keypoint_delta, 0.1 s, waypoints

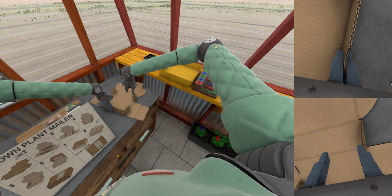R -149 601 620, -8 100 3, 92 9 -37, 50. L -285 658 477, 34 93 -14, -36 -1 -93, 3. Base. Head -13 47. Camera 1490, 0 74 67, 100 0 0

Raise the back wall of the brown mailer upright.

R504496499498499501498500502 L499503500503499504500499496 B500500500 E500499
